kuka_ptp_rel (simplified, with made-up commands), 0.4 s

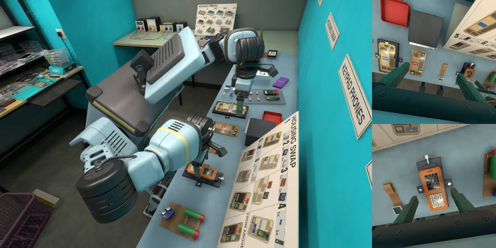R joints -20 146 70 120 114 -77 79, 426 -122 68, 0 -1 -100, 0 -100 1, 76. L joints 157 20 -90 80 117 -105 64, 523 89 230, 0 0 -100, 0 -100 0, 110. Torso joints 247. Base. Camera 597 -514 672, -36 65 -67, 91 40 -10

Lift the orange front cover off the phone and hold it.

R: PTP_REL {A1 -0.12, A2 0.02, A3 -0.11, A4 0.15, A5 -0.23, A6 0.19, A7 0.19}
R: GRIP(68.0)
